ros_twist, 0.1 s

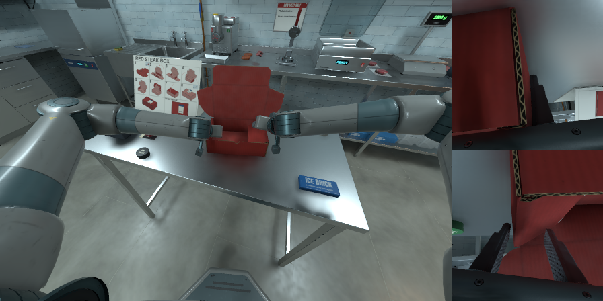R 721 -112 72, 79 13 -60, 0 98 22, 56. L 723 121 21, 76 -1 -65, 1 100 0, 9. Base. Head 4 45. Camera 136 6 486, 71 5 -71, 8 -100 0

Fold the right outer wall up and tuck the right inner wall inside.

right_twist: {linear: {x: 0.027, y: 0.012, z: -0.096}, angular: {x: -0.44, y: 0.01, z: 0.04}}
right_gripper: {position: 0.056}
left_twist: {linear: {x: 0.000, y: 0.004, z: -0.001}, angular: {x: 0.00, y: 0.00, z: 0.00}}
left_gripper: {position: 0.008}
cmd_vel: {linear: {x: 0.000, y: 0.000}, angular: {z: 0.00}}
head: {pan: 0.00, tilt: 0.00}
